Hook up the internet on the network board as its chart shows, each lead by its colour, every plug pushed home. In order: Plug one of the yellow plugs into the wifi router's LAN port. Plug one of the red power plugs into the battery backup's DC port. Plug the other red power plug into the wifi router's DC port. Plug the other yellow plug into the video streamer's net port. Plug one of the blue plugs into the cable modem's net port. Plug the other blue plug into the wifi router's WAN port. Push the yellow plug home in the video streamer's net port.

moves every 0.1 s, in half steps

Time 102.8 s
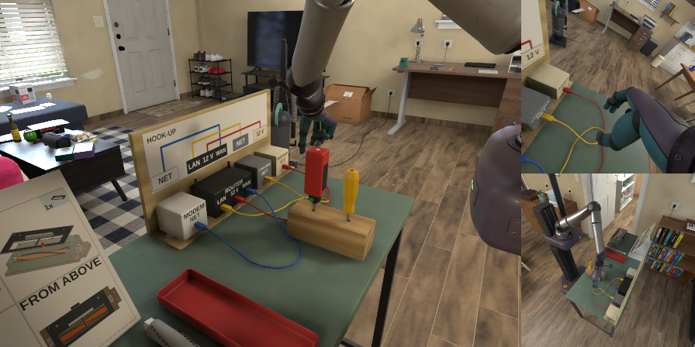C525 R528584467487598512564500577047t515516624i524578625m506578625r490540566l479539559e527474374

hold
hold
hold
hold
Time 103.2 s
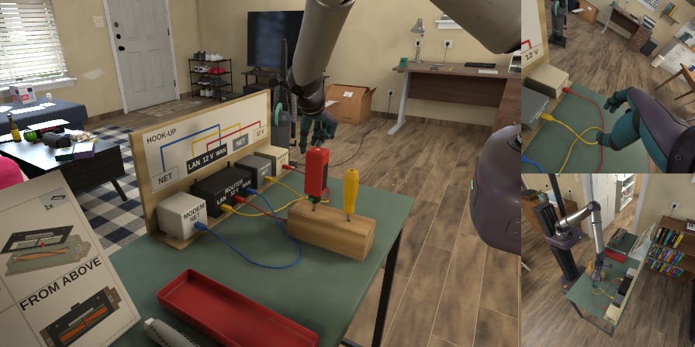C525 R528584467487598512564500577047t515516624i524578625m506578625r490540566l479539559e527474373

hold
hold
hold
hold
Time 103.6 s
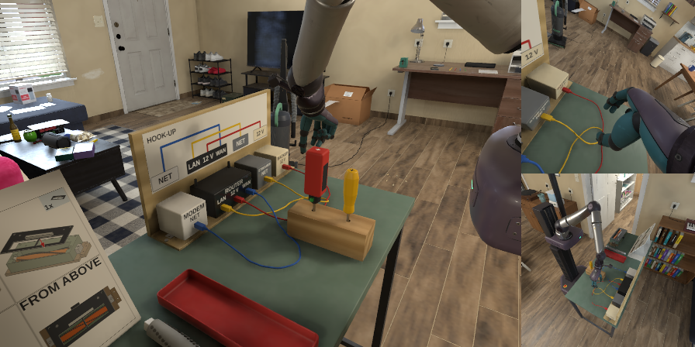C525 R528584467487598512564500577047t515516624i524578625m506578625r490540566l479539559e527474373

done
